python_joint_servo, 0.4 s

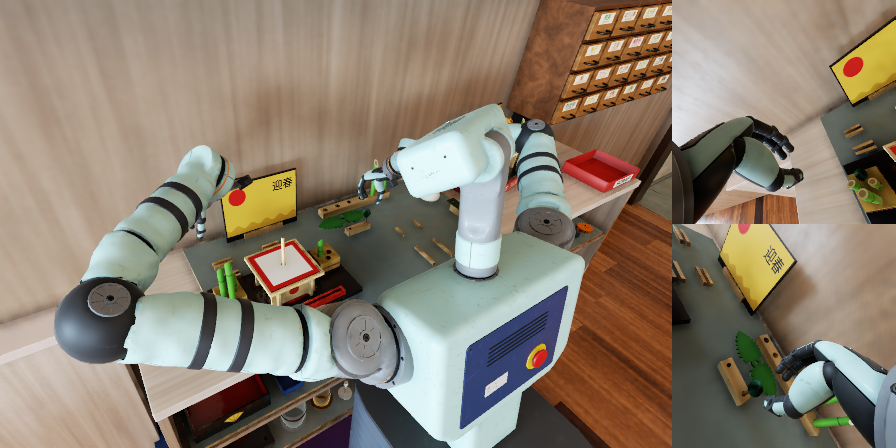R joints 106 74 -92 113 -126 58 -140, 569 -173 917, 0 -1 -100, 95 31 0, 31, tips 13 18 104, 20 61 105, 5 61 105. L joints 145 98 -114 121 -125 90 -136, 498 337 1052, 0 0 -100, -94 -34 0, 22, tips 13 -22 105, 20 -57 105, 5 -57 105. Torso joints 163. Base. Camera -179 457 1584, 65 -45 -62, -53 -84 5
right.servo_j([1.844, 1.293, -1.602, 1.966, -2.201, 1.018, -2.449])
right.gripper.move(0.031)
right.move_thumb(0.013, 0.018, 0.104)
right.move_index(0.020, 0.061, 0.105)
right.move_middle(0.005, 0.061, 0.105)
left.servo_j([2.526, 1.712, -1.991, 2.118, -2.180, 1.569, -2.376])
left.gripper.move(0.022)
left.move_thumb(0.013, -0.022, 0.105)
left.move_index(0.020, -0.057, 0.105)
left.move_middle(0.005, -0.057, 0.105)
torso.move(0.163)
base.move(0.000, 0.000, 0.000)

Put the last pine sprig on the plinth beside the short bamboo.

right.servo_j([1.844, 1.292, -1.602, 1.964, -2.200, 1.019, -2.451])
left.servo_j([2.526, 1.712, -1.991, 2.118, -2.180, 1.568, -2.376])
base.move(0.000, 0.014, 0.000)
